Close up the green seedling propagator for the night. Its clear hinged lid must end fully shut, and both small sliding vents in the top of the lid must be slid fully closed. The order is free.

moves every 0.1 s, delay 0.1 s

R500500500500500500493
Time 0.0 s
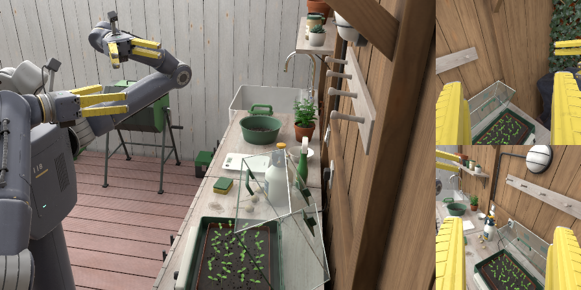C526 R436581486578507563563489423110e407622378 L442571545561507421421504439110e457612643

R506504503497500501500
R516510507492499502482
R526516511486499503500
R533520513483499504481
R535522514482499504500
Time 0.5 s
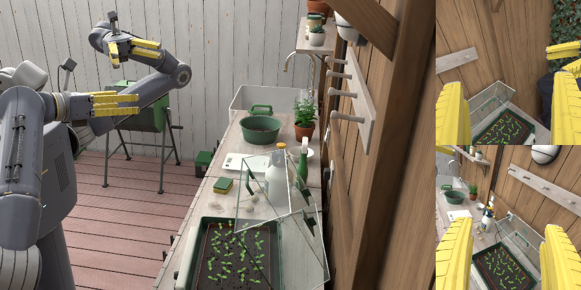C526 R445587490576521561565478427086e410620381 L442571545561507421421504439110e457612643

R536523513481499504483
R536523513481499504500
R535522513481499504484
R535523513481499504500
R535523513481499504484
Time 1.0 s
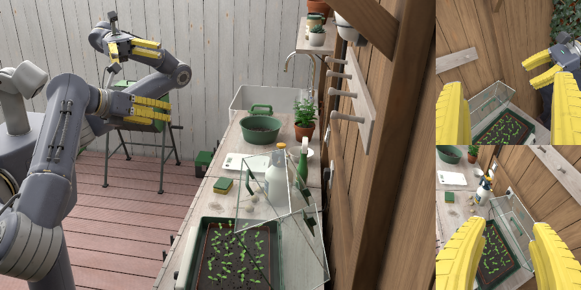C526 R462598497573543553568462438060e416614388 L442571545561507421421504439110e457612643

R535524512481499504500
R535524512481499504488
R535524511481499504500
R535524511481499504500
R534525511481499503500
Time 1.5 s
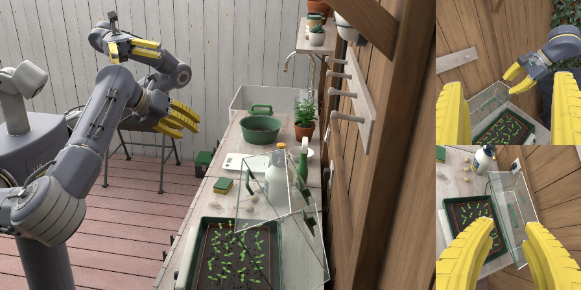C526 R482612503567566535574448457042e425603404 L442571545561507421421504439110e457612643

R534526511481499503500
R534526509481499504500
R534526508481499504500
R533528507481499503500
R531529506481499503500
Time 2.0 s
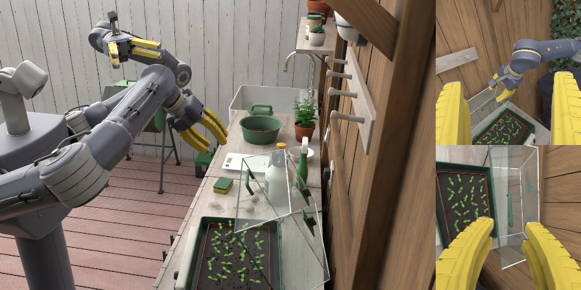C526 R498625508561578514578443476042e431597419 L442571545561507421421504439110e457612643

R528528504483500503500
R523526502485500503500
R515518500490500501500
R507508500495499500500
hold
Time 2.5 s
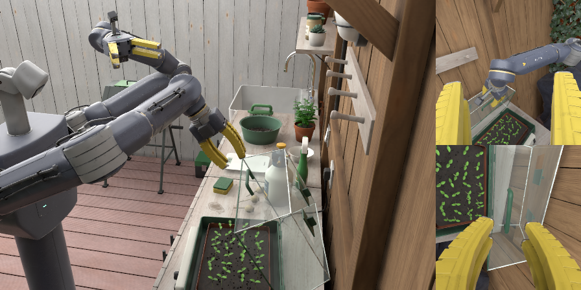C526 R510637509557582494581443491042e436594436 L442571545561507421421504439110e457612643

R500500500500500500500
hold
R505507499
R513519498500500500490
R520529498
R522532498500500500487
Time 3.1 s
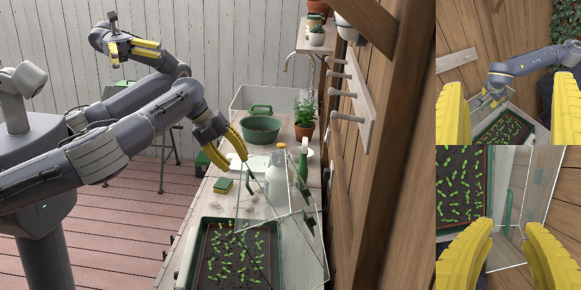C526 R514642508557582494582443492042e439599437 L442571545561507421421504439110e457612643

R519527498
R514520499500500499468
R508513499
R504506500
hold
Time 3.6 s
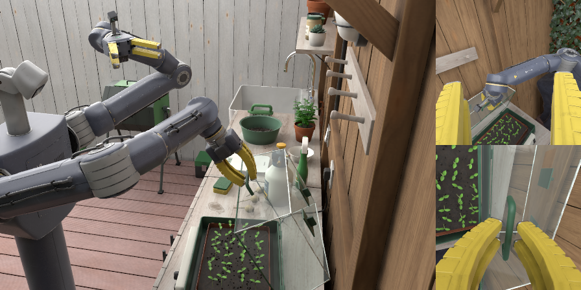C526 R521653508557582494581442492013e442605438 L442571545561507421421504439110e457612643

hold
hold
R485508501e500505492
R470516503500500499500
R459524504500500498500
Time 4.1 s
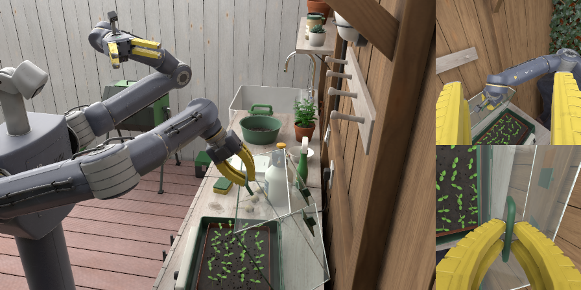C526 R519654508557582494581442491007e442606437 L442571545561507421421504439110e457612643

R456529504
R455534504500500499500
R456538504500500498500
R459542504
R462544503500500499500
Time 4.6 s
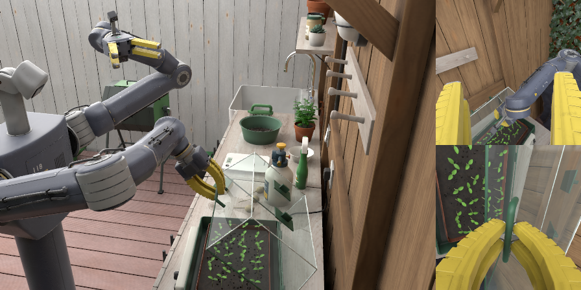C526 R497668510561579494578438492007e441609431 L442571545561507421421504439110e457612643

R466547503500500499500
R469549503500500498500
R473551502500500498500e510521513
R477551502500500498500e509510521
R482545501e507505523
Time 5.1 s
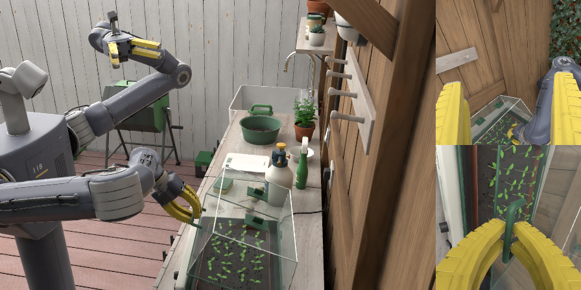C526 R478695512565576494576435492007e446619437 L442571545561507421421504439110e457612643

R487538501500501499500e507510519
R491530500
R494524500
R496516500500500500500
R497511500500500499500e502503506
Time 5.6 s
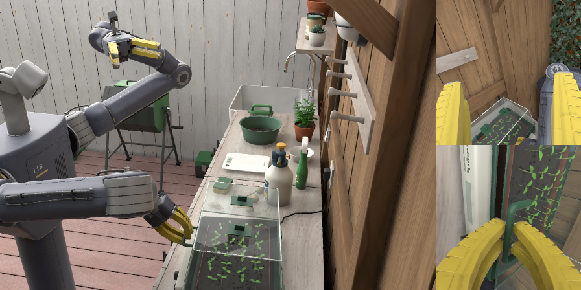C526 R473712513566575493575434493006e449625443 L442571545561507421421504439110e457612643

R498508499e501498507
R499506499e500496506
R499504499e500497504
R499503499e500498503
R499503499e500498502
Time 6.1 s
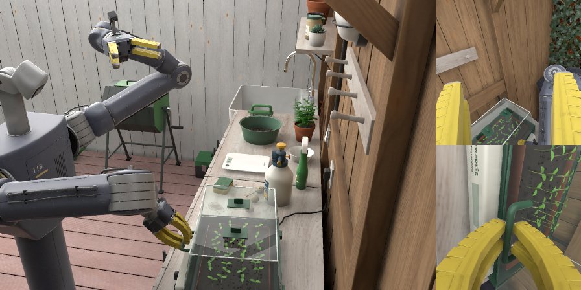C526 R473716513567574493574433493006e450625447 L442571545561507421421504439110e457612643

R499502499e500499502
Re500500501
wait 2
R499501500
R500500500501501500516
hold
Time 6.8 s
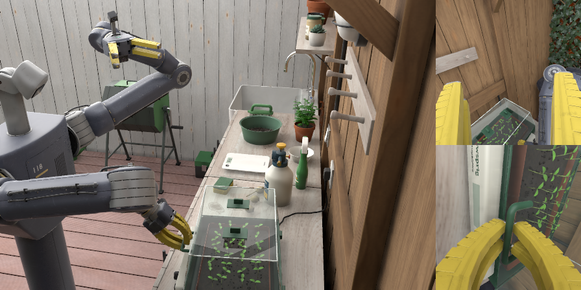C526 R473717513567574493574433493006e450624448 L442571545561507421421504439110e457612643

hold
hold
hold
hold
R499498500
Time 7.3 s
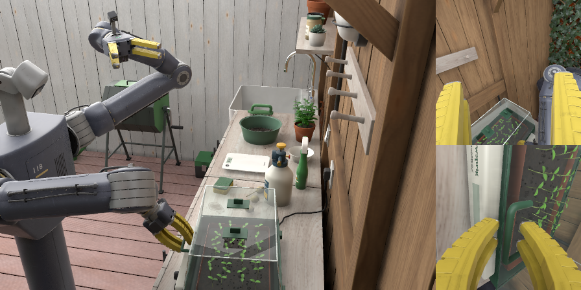C526 R473717513567574493574433492028e450624448 L442571545561507421421504439110e457612643

R494489501
R488478502
R488464503500500501497
R492455502
R501451502
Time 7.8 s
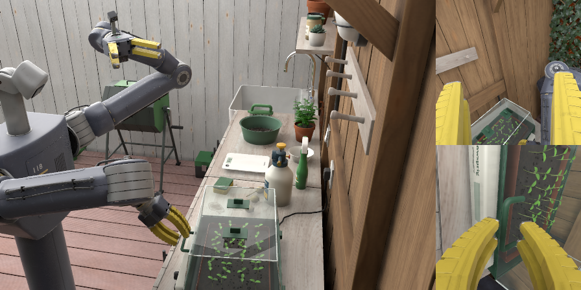C526 R469708514567574493574433492028e448617448 L442571545561507421421504439110e457612643

R510451502500500502473
R521454502
R528458501500500502500
R535465501500500502500
R541470501
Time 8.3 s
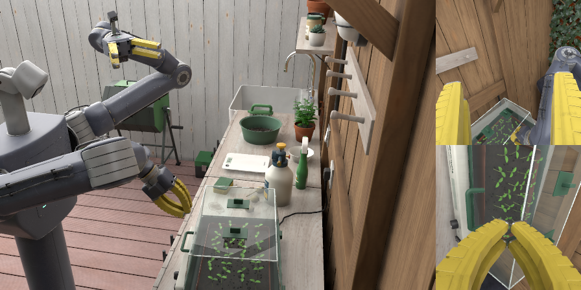C526 R477682515564577493576436492000e440600439 L442571545561507421421504439110e457612643

R546478500500500501500
R549486500500500501500
R551496501501500502500
R550505501
R544513502
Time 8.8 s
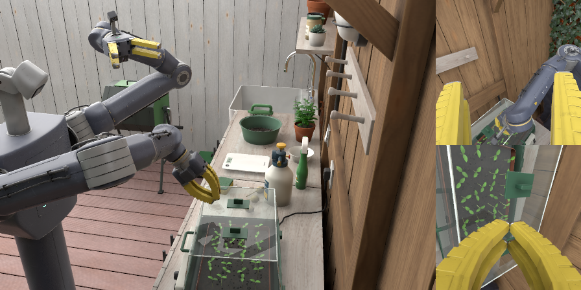C526 R499674515561579493579439492000e441602439 L442571545561507421421504439110e457612643

R537520503
R526522503
R516520502
R507512502
R502505501500500500500
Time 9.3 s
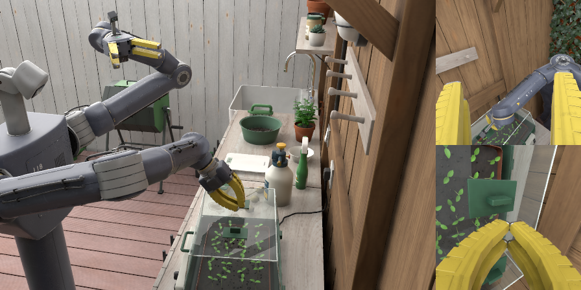C526 R516682516561579494579439492000e446612444 L442571545561507421421504439110e457612643

hold
hold
R501500509
R502500519
R502500525
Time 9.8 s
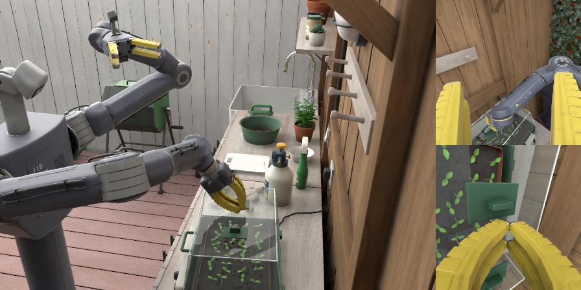C526 R517683518561579494579439492000e447614447 L442571544561507421421504439110e457612643

R502500525
R502500524
R501500522
R501500516
R501500510
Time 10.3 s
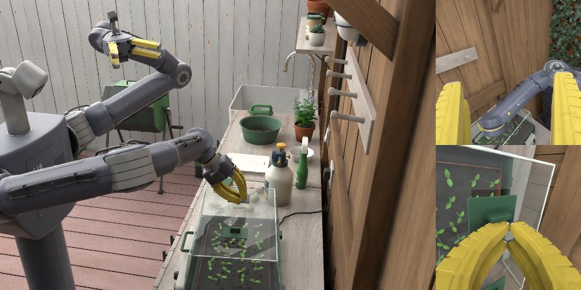C526 R518683529560579494579439491000e448614457 L442571545561507421421504439110e457612643

R501500505
hold
hold
R499500486
R497500468
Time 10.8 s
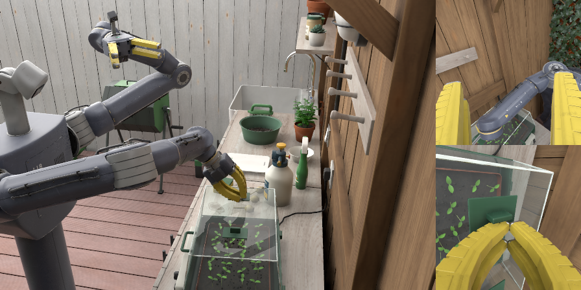C526 R518684530560579494579439492000e448614457 L442571545561507421421504439110e457612643

R496499453
R495500450500500500500
R495500450
R495500451
R496500457
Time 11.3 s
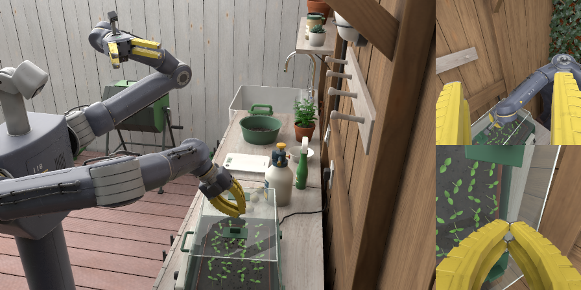C526 R516683508561579494579439492000e445613439 L442571545561507421421504439110e457612643

R497500464
R497500470
R497500473
R497500476
R498500478
